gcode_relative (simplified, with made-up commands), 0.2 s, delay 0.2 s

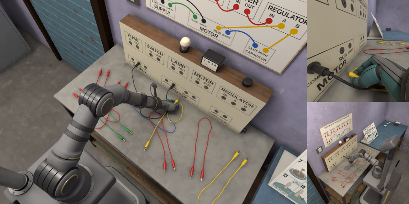R 634 -64 811, 73 2 -68, 4 -100 1, 3, tips 14 28 105, 13 51 107, 5 37 62. Base. Camera 144 -317 1739, 39 32 -86, 63 -78 0

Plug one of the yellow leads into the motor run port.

G91 G1 X-10.5 Y-5.3 Z25.2 A0.1 B2.9 C-0.8 S0.0
M100 (thumb) 1.3 10.8 -2.9
M100 (index) 2.5 -10.3 -3.2
M100 (middle) 0.1 0.4 -2.8
